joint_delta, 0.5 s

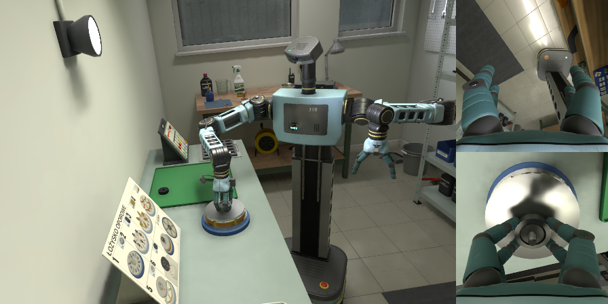R joints 74 45 -77 87 -102 91 29, 530 -233 78, 0 0 -100, -98 -19 0, 38, tips 19 -26 130, 19 28 131, -19 27 131, -19 -25 131. L joints 138 86 -123 135 -77 99 -41, 332 300 207, 0 0 -100, 0 -100 0, 112, tips 19 66 131, 19 -66 131, -19 -66 131, -19 66 131. Torso joints 728. Base. Camera 1500 288 783, -82 -41 -40, -41 91 -8

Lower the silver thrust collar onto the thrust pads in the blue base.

R499499500500498499500507t500495500i500505500m500504500r500495500 L499499500499500499499500
